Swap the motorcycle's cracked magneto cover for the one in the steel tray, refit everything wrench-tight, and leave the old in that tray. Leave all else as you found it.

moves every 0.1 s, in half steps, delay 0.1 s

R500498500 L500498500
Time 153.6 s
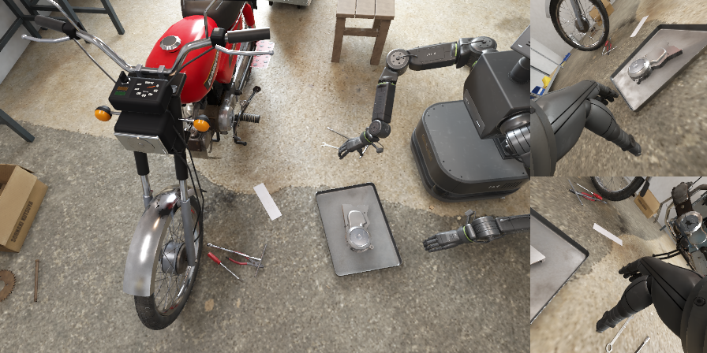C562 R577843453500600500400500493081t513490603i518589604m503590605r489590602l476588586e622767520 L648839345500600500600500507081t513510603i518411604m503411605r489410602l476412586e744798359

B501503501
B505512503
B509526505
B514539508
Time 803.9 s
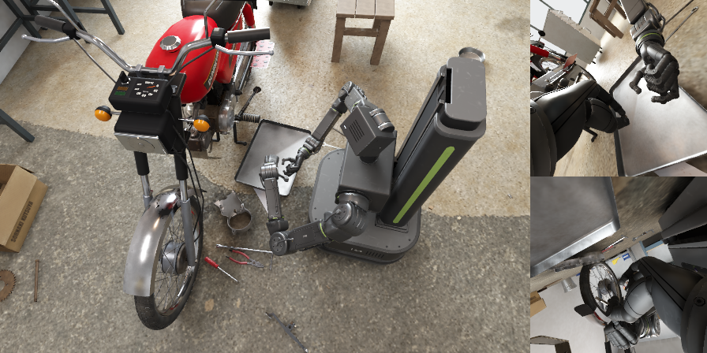C562 R496855448404481479513533407014t514521590i514558592m506537562r491534555l482533550e580808516 L485846444484597517476513404000t513470605i514454605m505463555r492465549l482466545e496824344

hold
hold
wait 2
R500498500
B504500495
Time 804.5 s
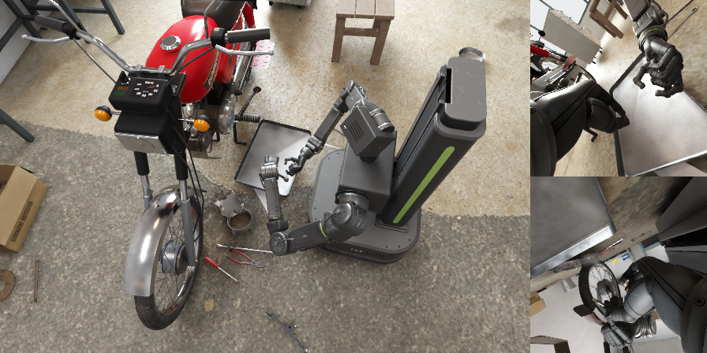C562 R498856448404481479514533407014t514521590i514558592m506537562r491534555l482533550e581808517 L485846444484597517476513404000t513470605i514454605m505463555r492465549l482466545e496824344

B517499482
B531497466
B538496459
B532497465
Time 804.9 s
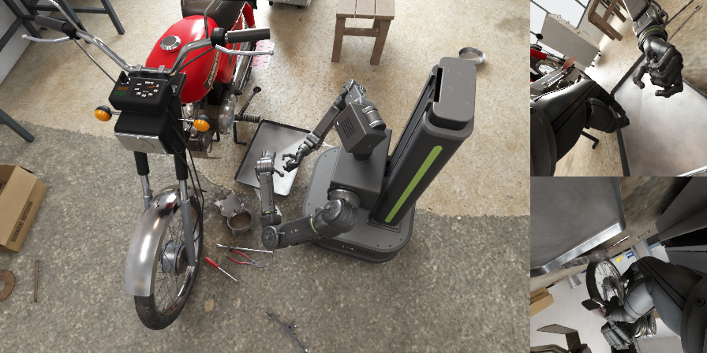C562 R494856456403481486508533406014t514521590i514558592m506537562r491534555l482533550e582807519 L480846453485597518470513405000t513470605i514454605m505463555r492465549l482466545e488824350

B517499481
hold
hold
hold
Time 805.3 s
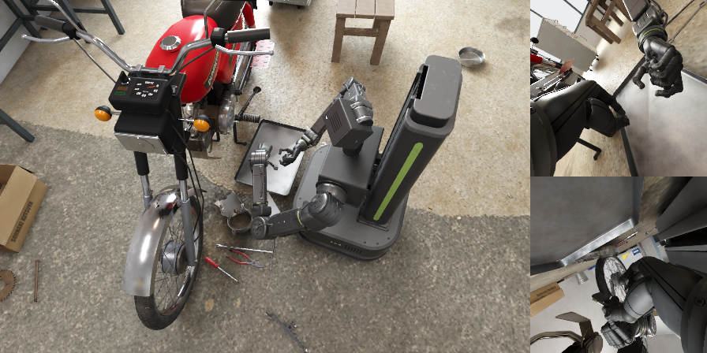C562 R492855463402481490503533406014t514521590i514558592m506537562r491534555l482533550e582807522 L477846460486597518466513407000t513470605i514454605m505463555r492465549l482466545e477824360

hold
hold
B500500499
B500500490
B501499474
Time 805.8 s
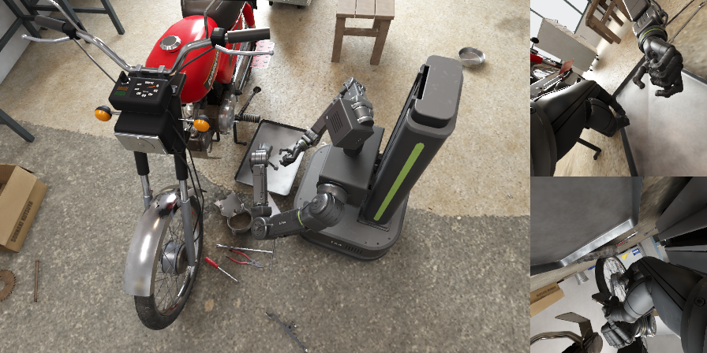C562 R492856463402481490503533406014t514521590i514558592m506537562r491534555l482533550e582807521 L478846460486597518466513407000t513470605i514454605m505463555r492465549l482466545e478824360

B501499456
B501498444
B501499442
B501499449
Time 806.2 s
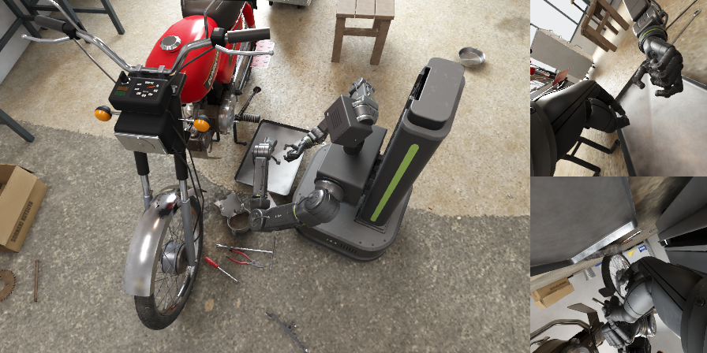C562 R499856471402481501493533406014t514521590i514558592m506537562r491534555l482533550e595807520 L485846470488597520456513411000t513470605i514454605m505463555r492465549l482466545e474824370

B501499465
hold
hold
hold
